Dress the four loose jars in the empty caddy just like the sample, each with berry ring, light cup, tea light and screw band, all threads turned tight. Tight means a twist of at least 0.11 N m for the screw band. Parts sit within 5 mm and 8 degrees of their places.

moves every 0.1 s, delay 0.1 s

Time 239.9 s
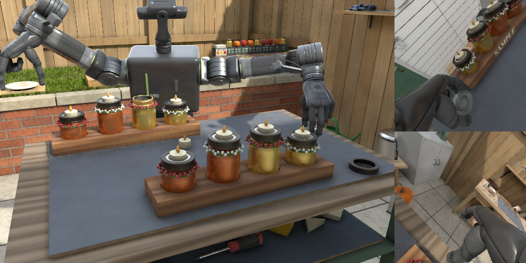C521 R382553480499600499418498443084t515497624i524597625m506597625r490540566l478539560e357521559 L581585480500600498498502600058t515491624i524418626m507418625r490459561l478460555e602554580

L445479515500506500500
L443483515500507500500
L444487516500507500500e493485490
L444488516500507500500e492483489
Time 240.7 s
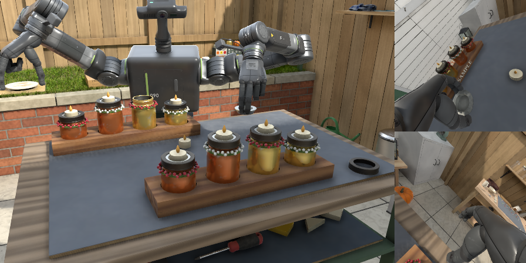C521 R381553480499600499418498443084t515497624i524597625m506597625r490540566l478539560e357521559 L535573493500600498515502599058t515491624i524418626m507418625r490459561l478460555e596542572

L442488516500507500500
L442489517500507501500
L443489516500506501500e473475479
L444489516500506501500e470474480
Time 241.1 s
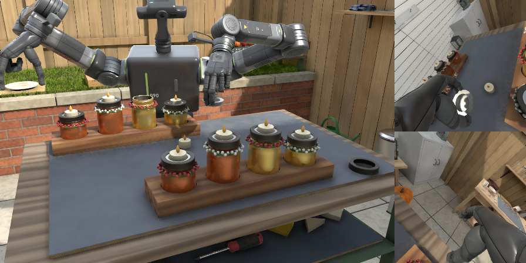C521 R381553480499600499418498443084t515497624i524597625m506597625r490540566l478539560e357521559 L511568499500600498525502597058t515491624i524418626m507418625r490459561l478460555e588533563

L444489516500507500500e466474480
L444488516500507500500e464476480
L444489516500506500500e462478481
L443488517500506501500e458478483
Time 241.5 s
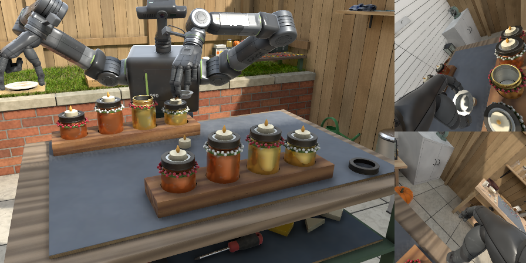C521 R381553480499600499418498443084t515497624i524597625m506597625r490540566l478539560e357521559 L488564505500600498534502594058t515491624i524418626m507418625r490459561l478460555e574522554

L445489516500506501500e458481485
L449489515500507501500e459484488
L457492513500506500500
L470493509
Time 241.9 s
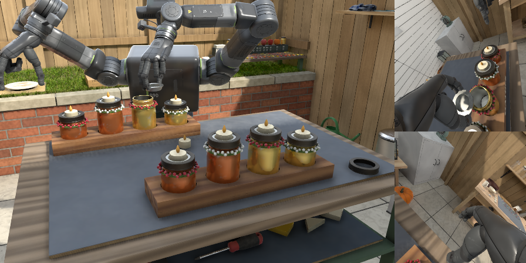C521 R381554480499600499418498443084t515497624i524597625m506597625r490540566l478539560e357521559 L465560511500600499542501591058t515491624i524418626m507418625r490459561l478460555e556514548

L483495506500502501500
L494497503t501495500i499502500m500503500r500500499l501500499
L500499502
hold
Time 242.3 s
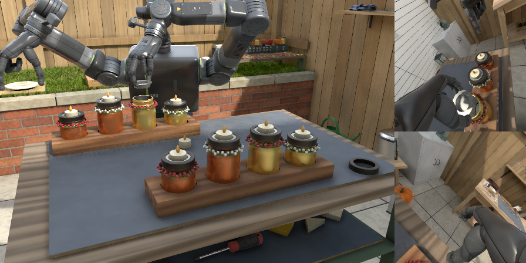C521 R381553480499600499418499443084t515497624i524597625m506597625r490540566l478539560e358521559 L458559513499600499545501589058t515491624i524418626m507418625r490459561l479460555e549512546

hold
hold
hold
L503500501
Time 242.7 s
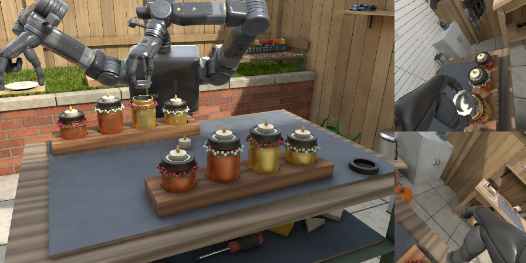C521 R381553480499600499418499443084t515497624i524597625m506597625r490540566l478539560e357521559 L458559513499600499545502589058t516492624i523418626m507418625r490459560l479460554e549512546

hold
hold
hold
L501503501
L501508500
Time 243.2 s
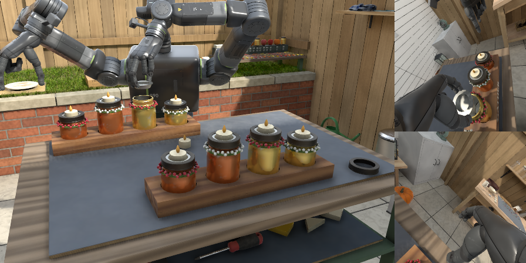C521 R381553480499600499418499443084t515497624i524597625m506597625r490540566l478539560e357521559 L459559513499600499545502589058t516492624i523418626m507418625r490459560l479460554e549512546

L501513500
L501515499
L501516500
L501515500
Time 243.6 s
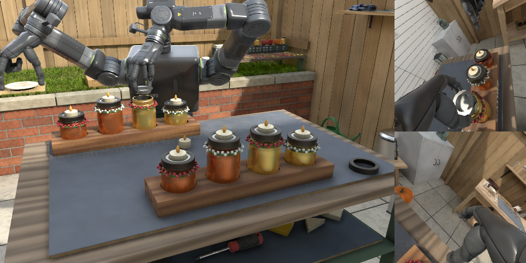C521 R381553480499600499418499443084t515497624i524597625m506597625r490540566l478539560e357521559 L459564512499600499545501589058t516492624i523418626m507418625r490459560l479460554e550514545

L501512501e498500499
L500507501e498499500
hold
L501501502
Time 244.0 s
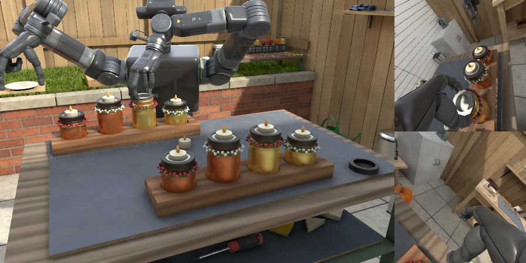C521 R381553480499600499418498443084t515497624i524597625m506597625r490540566l478539560e357521559 L458569512499600499545502589058t516492624i523418626m507418625r490459560l479460554e549514544

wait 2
Rt500504500i500496500m501497500 Lt500496500m500502500
Rt500509500i500490500m501491500 L501501501t500499500i500501500m500501500
Rt500513500i500487500m500488500 Lt500501500i500499500m500499500
Rt500512500i500487500m500488500 Lt500501500i500498500
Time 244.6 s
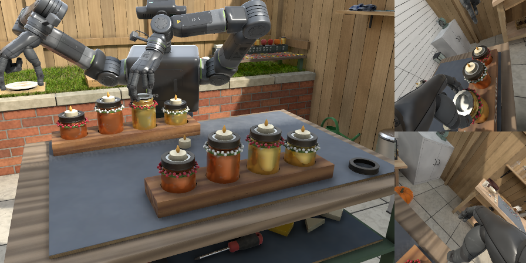C521 R381553480499600499418499443076t515501624i524592625m507593625r490540566l478539560e357521559 L458570512499600499545502589059t516492624i523418626m507418626r490459560l479460554e549514544

Rt500502500i500498500m500499500 Lt500502500i500497500m500498500
Rt500505500i500498500m500498500r500500498l501500498 L501499501t500503500i500497500m500497500
Rt500503500i500496500m500496500r500500501l501500500 L501493501t500506500i500493500m500492500r500500501l500500501
Rt500504500i500495500m500495500r500500501 L502484501t500511500i500488500m500487500r500500502l500500502
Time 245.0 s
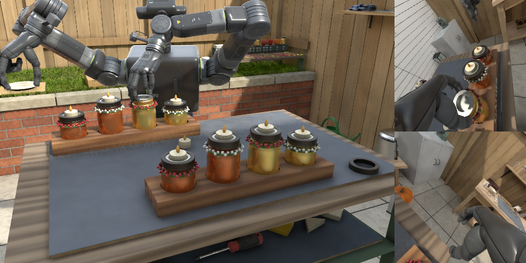C521 R381553480499600499418499443059t515510624i524583625m506585625r490540565l478539559e357521559 L458570512499600499545501589064t515494624i524415626m507415625r490459560l479460554e549515544

Rt500499500i500499500m500499500l500500501 L508472499499498500500t500507500m500490500r500500503l500500503
R502498502t500505500i500498500m500498500r500501499l500500499 L516464496499497500500
R508499502500498500500t500501500i500499500r500501500l500501500 L531467490500494500500r500500502l500500502
R517500502500494500500t500503500i500498500r500500499l501500500 L545478485501490500500r500500502e528502515
